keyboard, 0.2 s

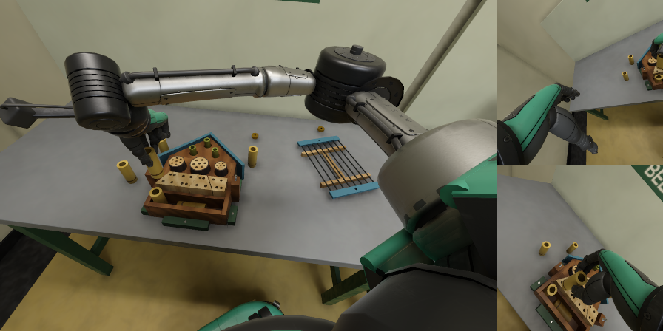R -200 311 303, -1 100 0, -24 0 97, 23, tips 15 30 124, 23 68 125, 6 67 125, -10 43 56, -22 42 51. L -465 108 90, 0 100 0, 32 0 -95, 96, tips 15 12 123, 21 -106 124, 4 -106 125, -13 -107 122, -28 -104 102. Base. Head -28 43. Camera 505, 3 74 67, 100 -4 0

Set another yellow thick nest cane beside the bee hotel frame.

R> a50 r1 w9 x15
